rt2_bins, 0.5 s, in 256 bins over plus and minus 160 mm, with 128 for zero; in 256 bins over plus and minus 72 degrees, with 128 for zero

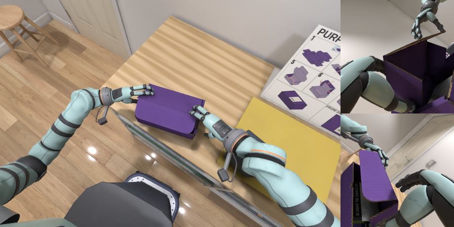R 453 -77 967, 20 38 -90, 42 80 43, 73, tips 13 -3 104, 18 82 106, 3 83 105. L 478 138 910, 48 -63 -61, -37 48 -79, 59, tips 13 -9 106, 18 -80 106, 4 -80 105. Base. Camera 269 -61 1440, 34 16 -93, 44 -90 1

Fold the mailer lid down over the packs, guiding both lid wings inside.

0 102 141 133 127 129 93 50 128 130 128 128 126 128 128 125 128 128 128 128 128 128 128 71 128 126 128 128 129 128 128 131 128 128 128 128
